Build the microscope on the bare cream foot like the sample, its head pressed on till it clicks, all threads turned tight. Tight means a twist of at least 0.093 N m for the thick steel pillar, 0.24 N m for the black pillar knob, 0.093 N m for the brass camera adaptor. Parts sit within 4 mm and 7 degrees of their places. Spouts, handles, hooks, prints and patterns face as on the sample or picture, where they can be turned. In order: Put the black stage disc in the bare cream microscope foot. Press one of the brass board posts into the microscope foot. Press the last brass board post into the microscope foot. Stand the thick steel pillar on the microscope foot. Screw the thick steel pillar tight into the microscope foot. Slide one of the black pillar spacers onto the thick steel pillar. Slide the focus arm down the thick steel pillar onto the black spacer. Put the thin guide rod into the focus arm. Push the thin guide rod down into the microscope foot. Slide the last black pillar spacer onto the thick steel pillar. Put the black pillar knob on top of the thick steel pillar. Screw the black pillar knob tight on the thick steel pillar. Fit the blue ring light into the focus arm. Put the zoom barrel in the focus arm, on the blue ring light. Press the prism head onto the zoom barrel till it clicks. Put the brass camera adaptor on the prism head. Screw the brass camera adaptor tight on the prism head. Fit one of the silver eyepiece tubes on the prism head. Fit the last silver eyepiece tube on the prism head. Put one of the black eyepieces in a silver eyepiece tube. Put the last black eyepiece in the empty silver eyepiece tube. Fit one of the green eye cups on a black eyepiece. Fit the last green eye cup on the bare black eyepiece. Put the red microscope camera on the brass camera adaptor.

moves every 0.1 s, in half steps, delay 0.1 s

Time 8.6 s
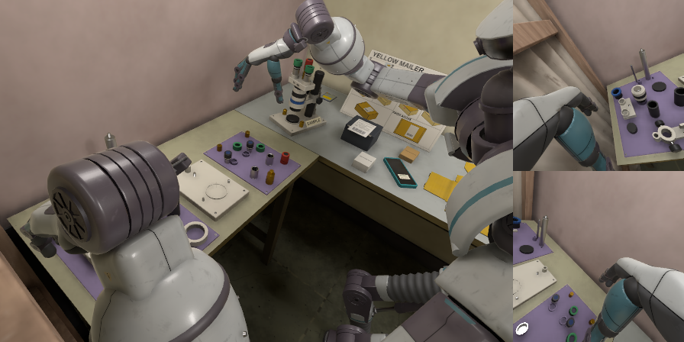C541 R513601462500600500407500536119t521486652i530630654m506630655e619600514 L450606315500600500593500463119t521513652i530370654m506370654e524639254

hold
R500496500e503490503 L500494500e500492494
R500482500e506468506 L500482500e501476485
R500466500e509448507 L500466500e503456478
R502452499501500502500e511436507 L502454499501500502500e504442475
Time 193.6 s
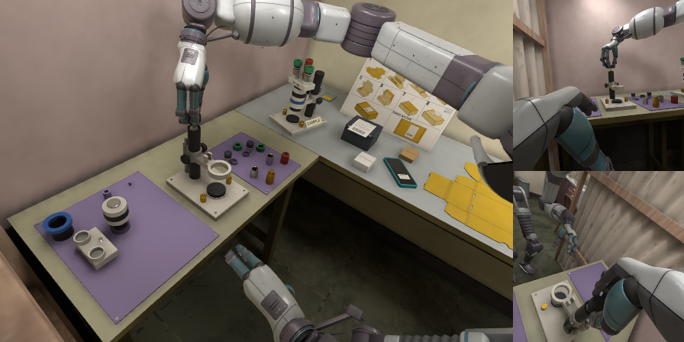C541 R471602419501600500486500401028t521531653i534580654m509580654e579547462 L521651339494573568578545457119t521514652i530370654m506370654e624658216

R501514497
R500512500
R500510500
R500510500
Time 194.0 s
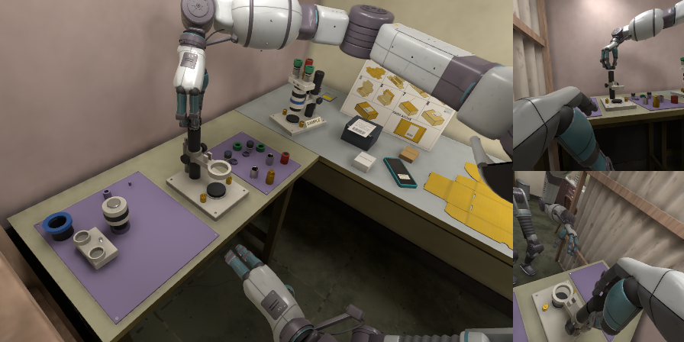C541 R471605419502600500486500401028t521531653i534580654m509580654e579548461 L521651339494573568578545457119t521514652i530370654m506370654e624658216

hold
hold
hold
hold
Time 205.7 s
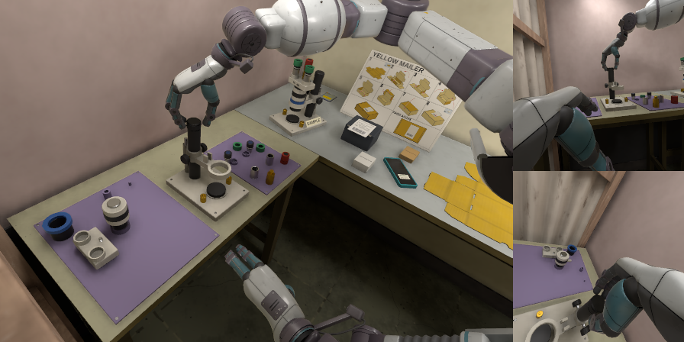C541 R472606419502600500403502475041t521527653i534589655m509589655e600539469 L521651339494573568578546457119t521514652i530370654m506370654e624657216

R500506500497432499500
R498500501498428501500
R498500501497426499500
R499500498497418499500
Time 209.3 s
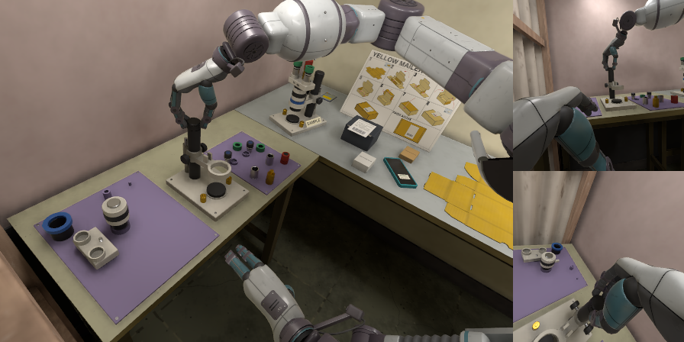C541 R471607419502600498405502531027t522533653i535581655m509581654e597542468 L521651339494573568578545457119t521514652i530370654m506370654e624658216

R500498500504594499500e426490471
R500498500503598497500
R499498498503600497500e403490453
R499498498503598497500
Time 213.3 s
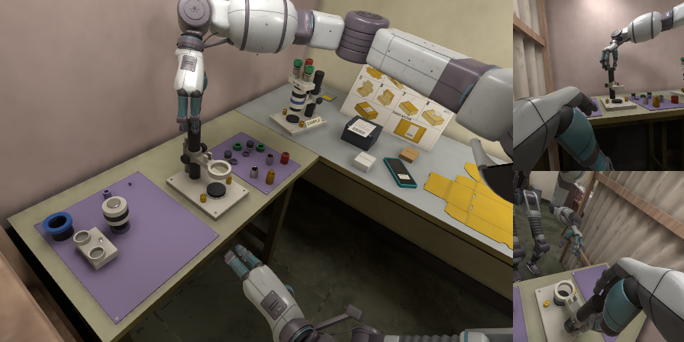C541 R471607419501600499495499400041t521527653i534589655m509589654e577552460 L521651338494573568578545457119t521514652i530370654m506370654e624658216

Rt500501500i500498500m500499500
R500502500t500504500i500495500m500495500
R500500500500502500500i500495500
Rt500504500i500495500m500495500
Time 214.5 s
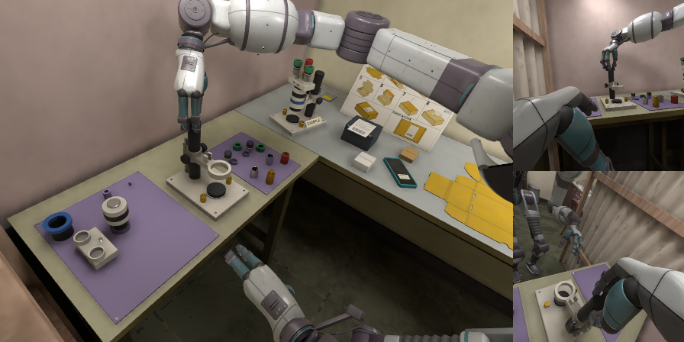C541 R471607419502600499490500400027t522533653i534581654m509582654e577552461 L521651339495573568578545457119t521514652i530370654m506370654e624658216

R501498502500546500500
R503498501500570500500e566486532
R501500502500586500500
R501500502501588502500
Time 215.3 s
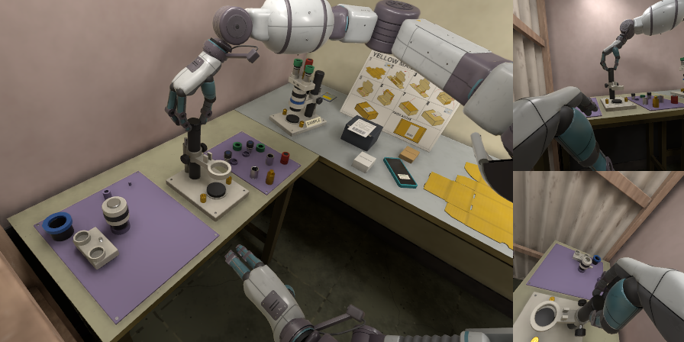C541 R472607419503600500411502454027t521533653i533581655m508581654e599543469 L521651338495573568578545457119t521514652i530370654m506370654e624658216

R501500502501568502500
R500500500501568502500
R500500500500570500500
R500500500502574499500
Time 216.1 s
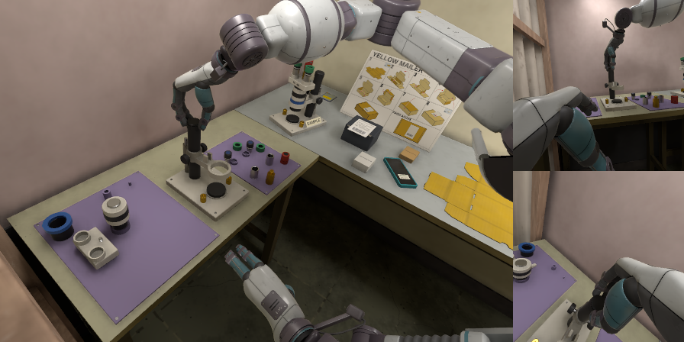C541 R471607419501600498425502566027t522533653i533581655m508581654e590538466 L521651338494573568578545457119t521514652i530370654m506370654e624657216

R498500501503600497500e406490455
R498500501501598497500
R500498500501590497500e414492449
R500498500503576497500e432486456
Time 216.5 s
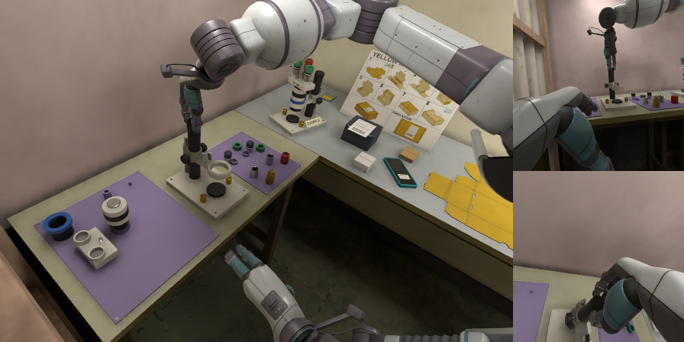C541 R471607419501600498476502597027t521533653i533580655m508581654e572537457 L521651339494573568578545457119t521514652i530370654m506370654e624658216

R500498500503546497500
hold
hold
hold
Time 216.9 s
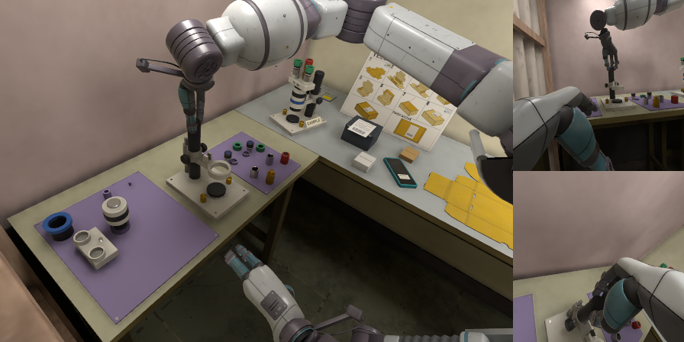C541 R471607419501600499497501600027t521533653i533580655m508581654e567536454 L521651339494573568578545457119t521514652i530370654m506370654e624658216

Rt501510498i500496499m500496499
Rt499500500i500499500m500499500
R500498500500498500500t500499500i500501500m500501500
R500500500500494500500
R500500500500474500500t500500499i500501500m500501500e522492514
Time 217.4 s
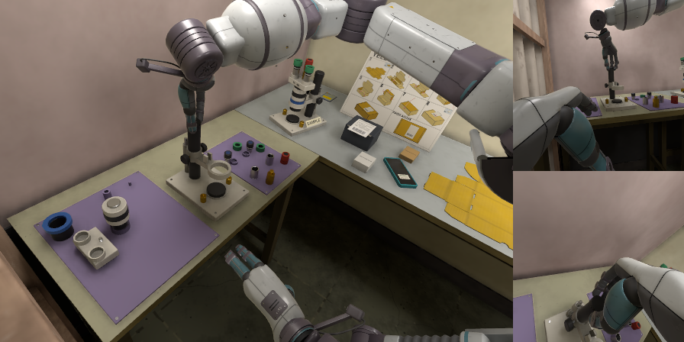C541 R471607419502600500493500600031t521530653i534582655m508582654e567536454 L521651339495573568578545457119t521514652i530370654m506370654e624658216

R500500500498450501500i500501500m500502500
R503500501498426501500t500496500i500505500m500506500e565494539
R503500501498408501500t500495500i500507499m500508499
R503498501498400501500m501505500e594504550
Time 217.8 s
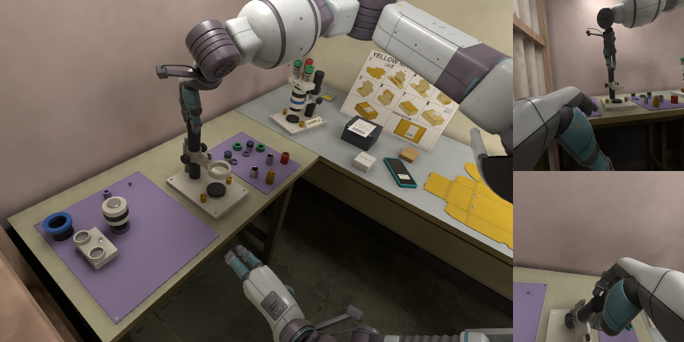C541 R471607419503600500449502586038t521528653i534586655m508587654e578535460 L521651338495573568578545457119t521514652i530370654m506370654e624658216

R503500501496400501500t500499500i500503500
R503500501497404503500e588512539
R501502502497408503500m500499500e572502530
R500498500497416503500t500501500
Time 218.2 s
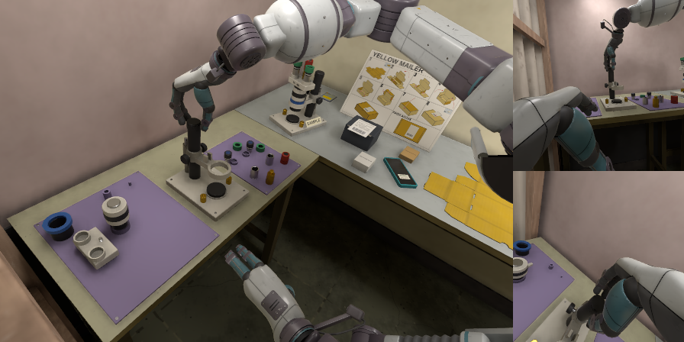C541 R472607419503600500406503534042t521526653i534589655m509589654e595536467 L521651339495573568578545457119t521514652i530370654m506370654e624658216

R500498500496424501500e537502515
R500500500496428501500
R499498503496430501500
R499502503496432501500
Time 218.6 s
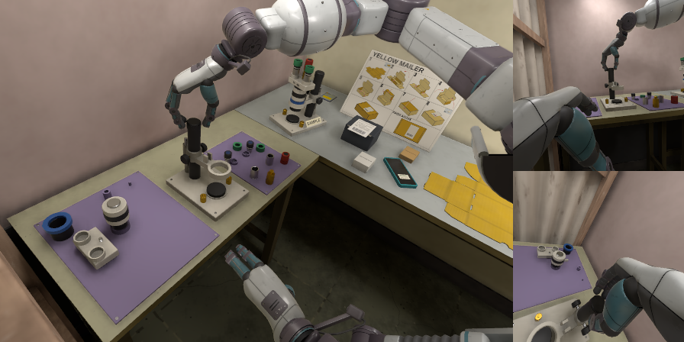C541 R472607419503600500402503481041t521527653i534589655m509589654e600537469 L521651338495573568578545457119t521514652i530370654m506370654e624658216

R498500501496432501500
R498502501498432501500
R498500501498430501500
R500500500497426499500
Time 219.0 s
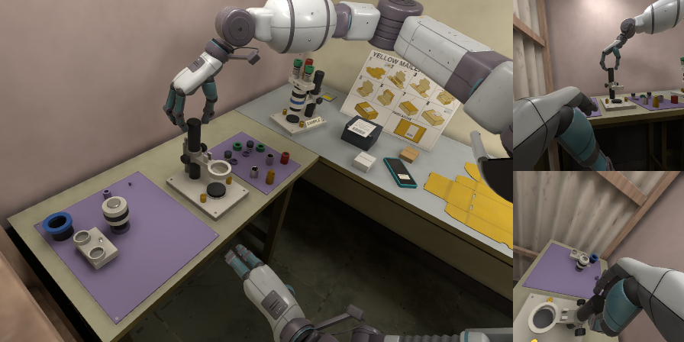C541 R472607419502600500423501437041t521527653i534589655m509589654e597544468 L521651339494573568578545457119t521514652i530370654m506370654e624658216

R500500500497418499500
R497502499497412499500e424526470
R497502499497414499500
R497500497499422498500
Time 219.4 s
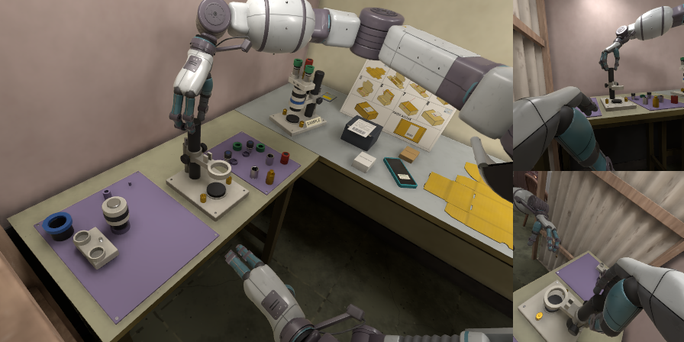C541 R471607419501600499479499402041t521527653i534589655m509589654e583550464 L521651339494573568578545457119t521514652i530370654m506370654e624658216

R499500498499448498500
hold
hold
hold
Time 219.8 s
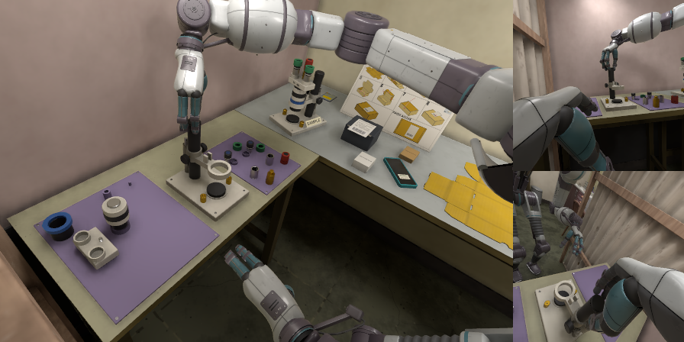C541 R471607419502600499495499400041t521527653i534589655m509589654e577552460 L521651339494573568578545457119t521514652i530370654m506370654e624658216

Ri500498500
Rt500504500i500494500m500496500
Re500492500
R500500500500502500500t500504500i500494499m500495500
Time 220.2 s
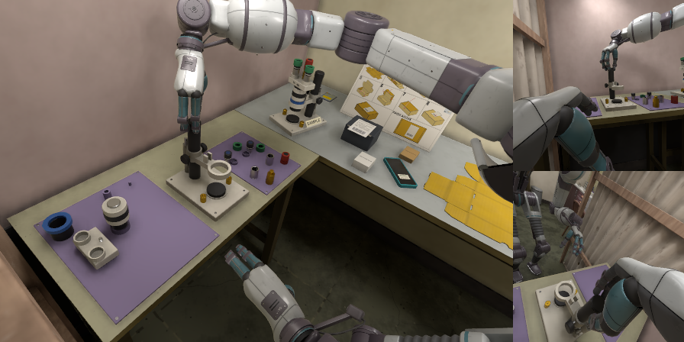C541 R471607419502600499495499400034t521530653i534584655m509585654e576551460 L521651339494573568578545457119t521514652i530370654m506370654e624658216

Rt500504500m500495500
R500500500500502500500i500499499
Rt500499500m500501500
R501500502500502500500t501506499i499496500m500498499
Rt501513497i499493499m500495498
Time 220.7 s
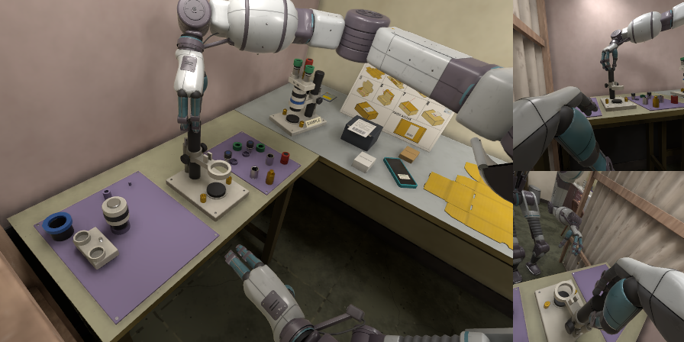C541 R471607419502600499493499400032t521531653i534583654m509584655e577551461 L521651339494573568578545457119t521514652i530370654m506370654e624658216

R500500500500506500500t501512497
R500500500500524500500t501512497i499492498m500493498
R500500500502548499500i499492498
R501498502503572501500e566484532
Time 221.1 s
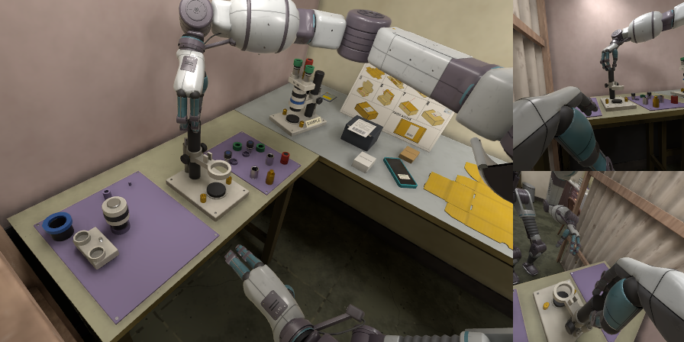C541 R471607419502600499481499402028t521533653i534582655m509583654e581551463 L521651339495573568578545457119t521514652i530370654m506370654e624658216

R501498502501586502500t502515497i499491498m499492498
R503500501501586502500t502517496i499490498e576470530
R501500502501580502500m499491497
R500500500501576502500i498490497
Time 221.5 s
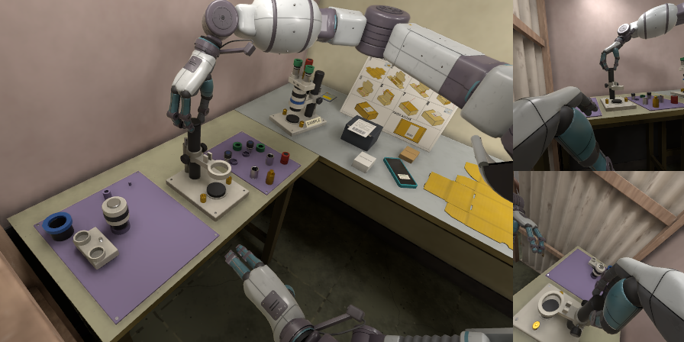C541 R471607419503600500425502433028t521533653i534581655m509582654e595545468 L521651338495573568578545457119t521514652i530370654m506370654e624658216

R500500500501572502500m500492497e535462509
R500500500501568502500
R502498499500566500500
R500498500500568500500e502492499
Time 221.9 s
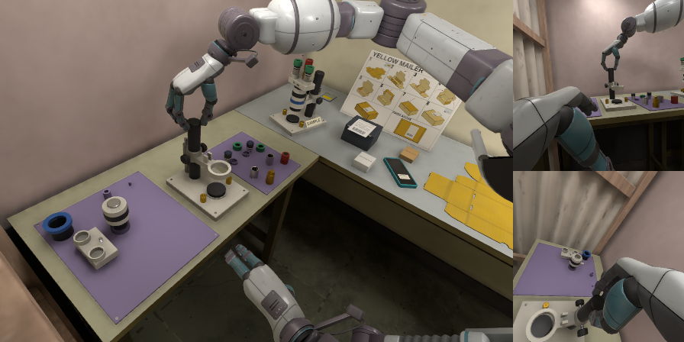C541 R471607419502600499404502472027t522533653i534581654m509581654e601539469 L521651339494573568578545457119t521514652i530370654m506370654e624658216

R500498500502572499500
R499498498502576499500
R499498498502580499500
R499498498502586499500e443484478
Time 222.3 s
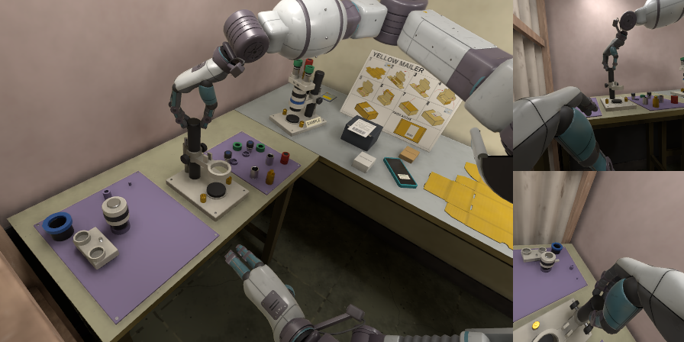C541 R472607419502600498405502532027t522533653i534581654m509581654e597538468 L521651339494573568578545457119t521514652i530370654m506370654e624658216

R499498498504594499500
R497498499503598497500e409480458
R497498499503600497500
R497498499503598497500t501518496e403490447
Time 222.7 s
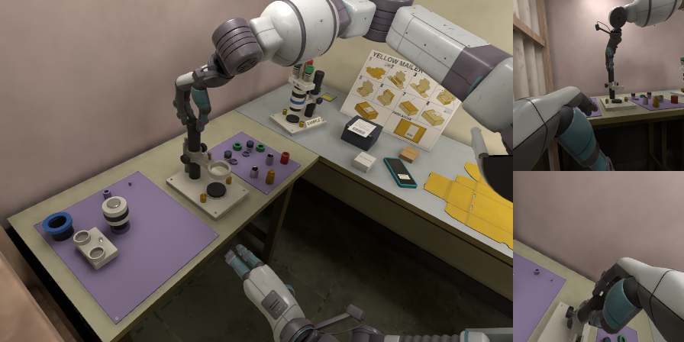C541 R471607419501600498440502580028t522533653i534581654m509581654e580535461 L521651339494573568578545457119t521514652i530370654m506370654e624657216

R497498499503590497500
R499498498503574497500
R499498498501542497500e458500472
R500498500
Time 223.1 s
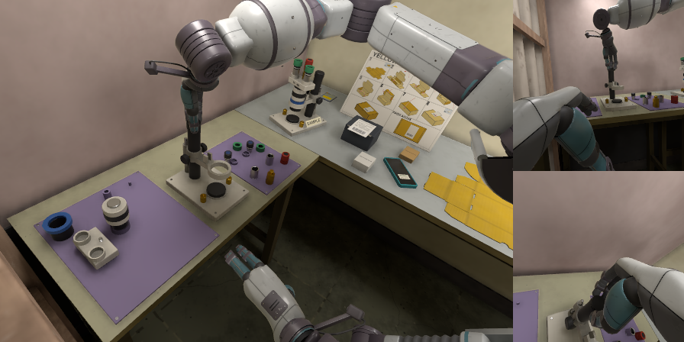C541 R471607419501600499494501600027t520533653i534580654m509581654e567536454 L521651339494573568578545457119t521514652i530370654m506370654e624658216

hold
hold
Rt502513497i499494499m500495499
Rt500504499i500498499m500499499
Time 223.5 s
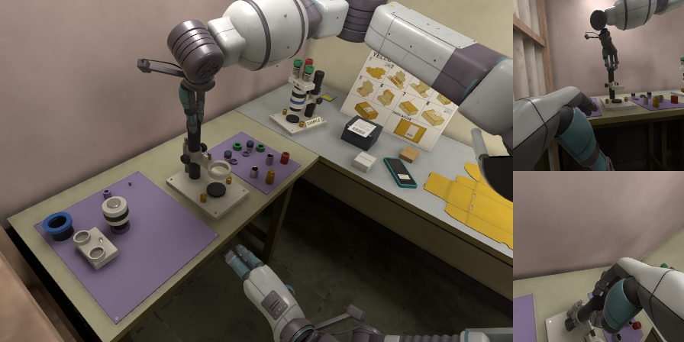C541 R471607419501600499496501600027t520533653i534580654m509581654e567535454 L521651339494573568578545457119t521514652i530370654m506370654e624657216

Rt500499500i500501500m500501500
R500498500499494498500
R500498500499474498500t500499500i500501500m500501500
R500500500500452500500i500501500m500501500
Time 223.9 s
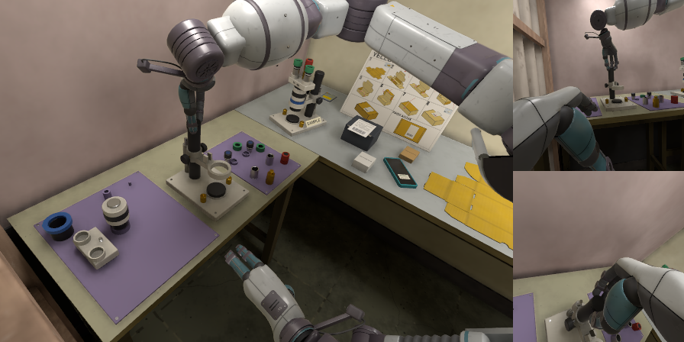C541 R471607419502600499489501599031t520530653i534582654m508583654e568535454 L521651339495573568578545457119t521514652i530370654m506370654e624657216

R503500501498426501500t500497500i500503500m500503500e565492539
R503500501498408501500t500495500i500505500m500506500
R503498501499400503500t501496500i500505500m500505500e594506550
R503500501497400503500t501499500
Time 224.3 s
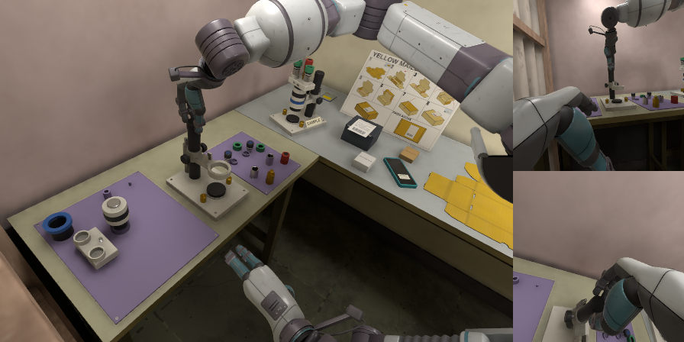C541 R471607419503600500434502575040t520526653i534587654m509588654e583535462 L521651338495573568578545457119t521514652i530370654m506370654e624658216

R503500501496404501500e583514537
R501500502496408501500t501501500e571500528
R500500500497416503500i500501500
R501500502497424503500e539504516
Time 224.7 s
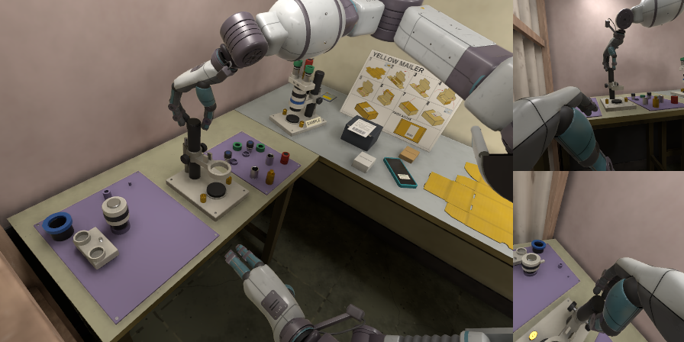C541 R472607419502600501401502512041t521527653i534588654m509589654e597536468 L521651338495573568578545457119t521514652i530370654m506370654e624657216

R501502502496430501500
R499498503496432501500
R498500501496432501500
R498500501496432499500
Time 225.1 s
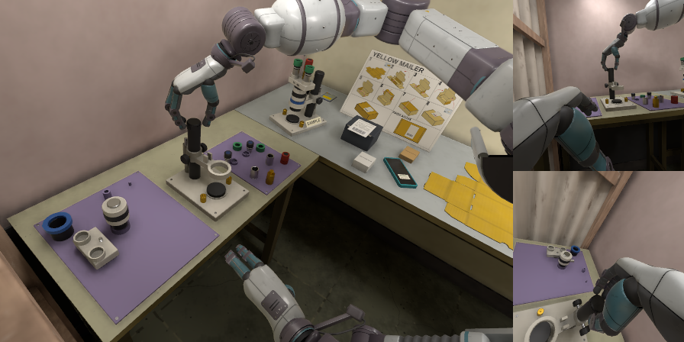C541 R472607419502600501405502469041t521527653i534589654m509589654e600539469 L521651339494573568578545457119t521514652i530370654m506370654e624658216

R500502500497432499500
R500502500497430499500
R500502500497426499500
R497500499497420499500
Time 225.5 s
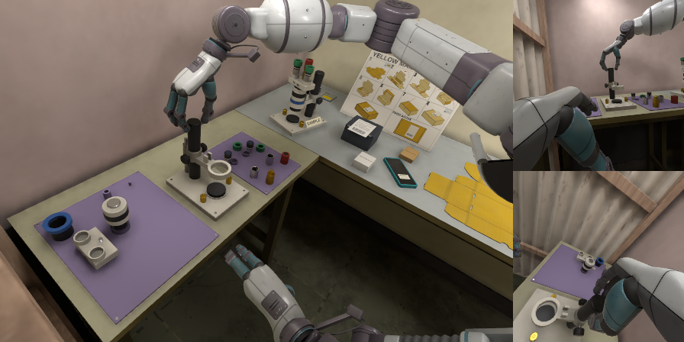C541 R472607419502600500432501427041t521527653i534589654m509589654e594546468 L521651339494573568578545457119t521514652i530370654m506370654e624658216

R497500499497414499500e426526471
R497500499497414499500
R499500496499422498500
R501502496499448498500e446504472
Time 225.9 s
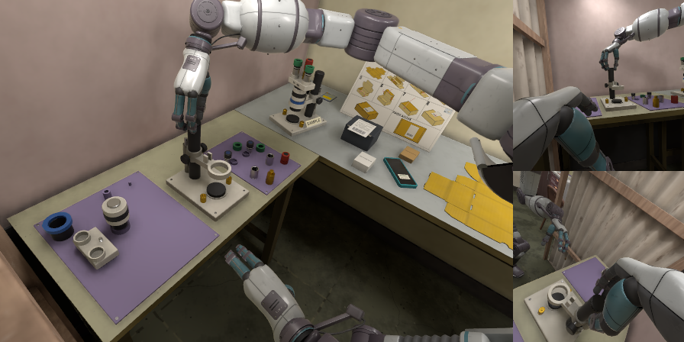C541 R471607419501600499490499400041t521527653i534589654m509589654e580551462 L521651339494573568578545457119t521514652i530370654m506370654e624658216

R499500498
R501498502501494497500
hold
hold
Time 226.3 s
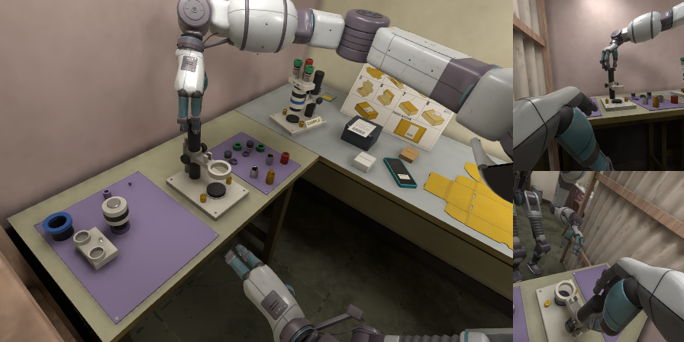C541 R471607419502600499495499400041t521527653i534589654m509589654e576551460 L521651339494573568578545457119t521514652i530370654m506370654e624658216

R499500498
hold
hold
R501500497
